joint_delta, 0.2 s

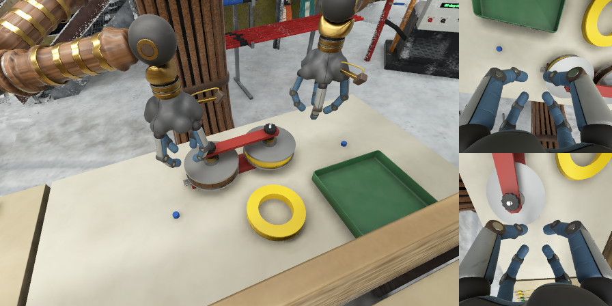R joints 50 73 -89 119 75 -99 118, 583 -178 197, 0 0 -100, 64 -77 1, 51, tips 0 -36 179, 35 0 178, 0 35 179, -35 0 179. L joints 59 79 -94 124 78 -93 -152, 561 242 196, 0 0 -100, 80 -59 0, 51, tips 0 35 179, 35 0 178, 0 -35 178, -35 0 178. Torso joints 429. Base. Camera 1024 -192 627, -66 21 -73, 36 93 -6

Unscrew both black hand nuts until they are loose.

R466499490533501503708501t500500500i500500500m500500500r499500500 L435498498514499498494501t500500500i501500500m500499500r499500500 B500500500
